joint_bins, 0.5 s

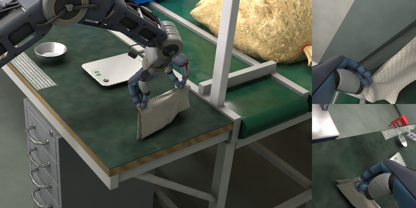R joints 4 53 2 72 22 63 -119, 769 -117 853, 7 -25 -97, -25 93 -26, 0, tips 14 36 102, 17 48 105, 3 44 104, -10 41 103. L joints -5 77 4 33 53 51 -86, 929 -73 851, 12 -23 -97, -44 86 -26, 0, tips 14 -38 102, 18 -49 104, 4 -38 105, -10 -40 103. Torso joints 493. Camera 70 -1100 1611, 51 68 -53, 82 -57 6

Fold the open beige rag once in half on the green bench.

85 133 115 154 122 79 155 0 128 128 128 128 128 128 128 128 128 128 128 128 172 133 165 175 154 124 50 0 128 128 128 128 128 128 128 128 128 128 128 128 128
